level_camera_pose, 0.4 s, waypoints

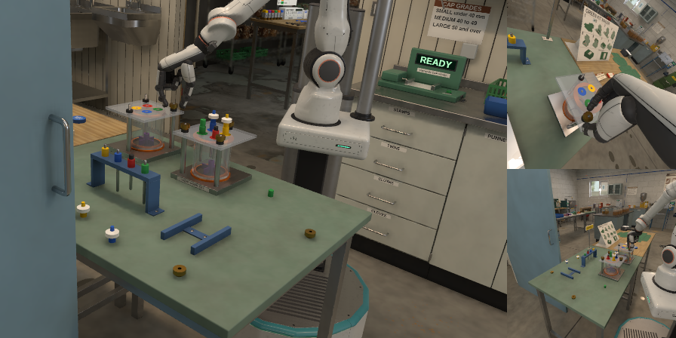R -212 437 1601, 0 100 1, -100 -1 3, 18, tips 18 38 177, 26 92 179, 10 63 99, -14 58 88, -31 58 79. Base. Camera 611, 4 37 93, 99 -11 0
R447609650500600501400499503018t500500500i500500500m500500500r500500500l500500500 B500500500

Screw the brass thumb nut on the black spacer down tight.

R447609650500600501400500503000t486513499i514487499r500500499
